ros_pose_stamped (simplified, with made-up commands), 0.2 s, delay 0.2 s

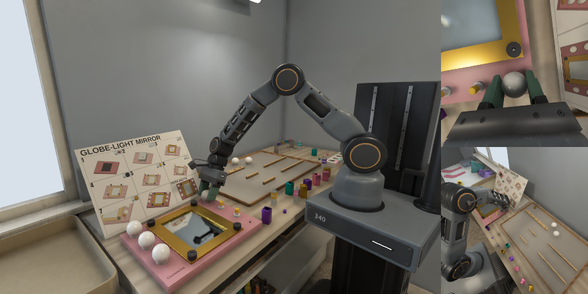R 380 -392 52, 44 5 -90, 12 -99 1, 42. Base. Camera 818 289 450, -58 -77 -25, -80 61 -3
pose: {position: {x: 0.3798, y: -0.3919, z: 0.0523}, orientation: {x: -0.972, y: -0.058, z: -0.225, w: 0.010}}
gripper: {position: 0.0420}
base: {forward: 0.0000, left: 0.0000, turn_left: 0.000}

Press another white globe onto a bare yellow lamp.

pose: {position: {x: 0.3799, y: -0.3921, z: 0.0553}, orientation: {x: -0.973, y: -0.058, z: -0.224, w: 0.014}}
gripper: {position: 0.0589}
base: {forward: 0.0001, left: 0.0000, turn_left: 0.000}
